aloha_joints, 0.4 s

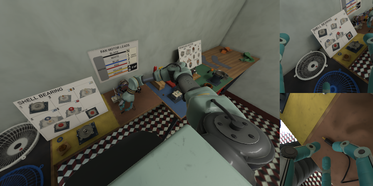R joints 76 41 -107 83 -78 55 -87, 502 -155 54, -7 53 -85, 11 -84 -53, 28, tips 0 -22 147, 19 11 147, -19 11 146. L joints -31 45 79 110 -89 101 -153, 283 510 375, 80 -54 -25, -50 -84 21, 142, tips 0 82 147, 71 -41 147, -71 -41 147. Torso joints 445. Base. Head -33 48. Camera 91 -41 677, 57 -37 -74, -54 -84 0
[-0.549, 0.790, 1.373, 1.917, -1.560, 1.755, -2.665, 1.00, 0.000, 0.082, 0.147, 0.071, -0.041, 0.147, -0.071, -0.041, 0.147, 1.327, 0.717, -1.875, 1.451, -1.364, 0.956, -1.519, 0.19, 0.000, -0.022, 0.147, 0.019, 0.011, 0.147, -0.019, 0.011, 0.146, 0.445, 0.000, 0.000, 0.000, -0.572, 0.829]

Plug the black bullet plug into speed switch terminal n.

[-0.549, 0.790, 1.372, 1.917, -1.560, 1.755, -2.665, 1.00, 0.000, 0.082, 0.147, 0.071, -0.041, 0.147, -0.071, -0.041, 0.147, 1.258, 0.710, -1.813, 1.378, -1.278, 0.990, -1.680, 0.19, 0.000, -0.021, 0.147, 0.018, 0.011, 0.146, -0.019, 0.011, 0.146, 0.445, 0.000, 0.000, 0.000, -0.570, 0.829]
